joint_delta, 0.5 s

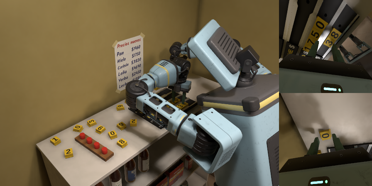R joints 136 12 -125 57 -55 80 112, 631 -145 47, 1 1 -100, -98 -21 -1, 44. L joints 123 18 -85 105 -79 95 24, 416 23 64, 0 -1 -100, -89 -45 0, 44. Torso joints 442. Base. Camera -335 820 766, 70 -50 -52, -59 -81 -1

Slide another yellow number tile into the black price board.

R494499499500498494502500 L528717457566515498939500 B500500500
